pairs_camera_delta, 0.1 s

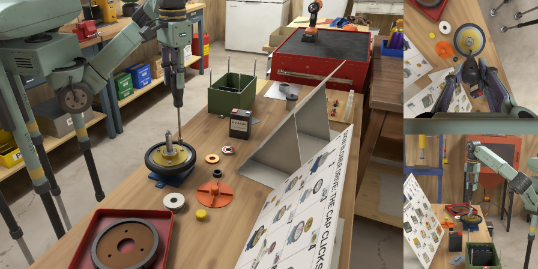R -67 -144 763, 0 85 53, -56 -43 70, 31. Base. Camera 570, -2 -85 -53

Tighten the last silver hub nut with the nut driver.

position x=-5 y=-3 z=+4 rotation rx=-0.5 ry=-22.5 rz=-13.9 grip=-9 | base forward=+0 left=+0 turn_left=+0.0
